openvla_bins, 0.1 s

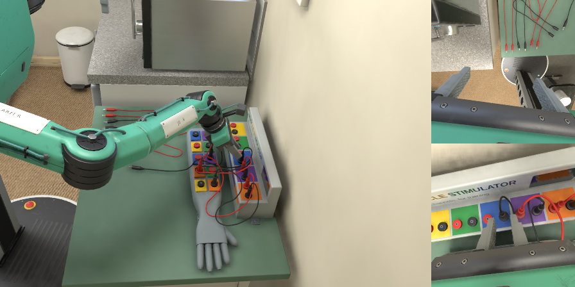R 63 21 1194, 50 60 62, 10 67 -73, 25. L -318 -436 1212, -10 74 67, -12 66 -74, 110. Camera 931, 10 -74 -67

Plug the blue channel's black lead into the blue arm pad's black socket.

120 119 120 126 118 140 58 128 128 128 128 128 128 255
